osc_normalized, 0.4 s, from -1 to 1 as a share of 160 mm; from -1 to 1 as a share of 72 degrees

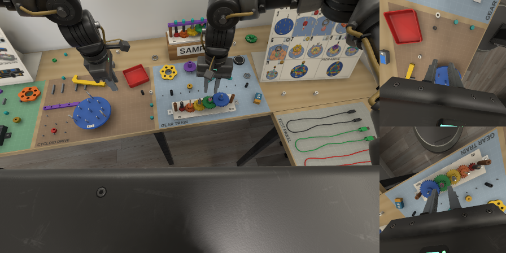R 499 -82 117, -14 1 -99, 10 100 0, 24. L 509 265 141, 0 0 -100, -99 -15 0, 27. Base. Camera 111 0 631, 42 0 -91, -1 -100 0

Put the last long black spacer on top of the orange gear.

[0.164, 0.455, -0.011, 0.021, 0.037, -0.572, 0.56, 0.006, 0.719, -0.076, 0.000, 0.000, 0.000, 0.52, 0.000, 0.000, 0.000]
